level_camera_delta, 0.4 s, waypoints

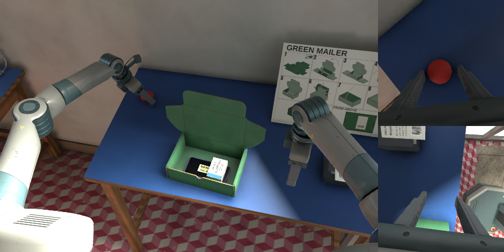R 255 924 586, 0 100 0, -34 0 -94, 67. L -243 1058 1062, 32 91 27, 65 0 -76, 76. Base. Camera 1080, -5 76 64, 100 6 0

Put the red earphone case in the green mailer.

R500500500500500500494 L500500500500500500500 B500500500
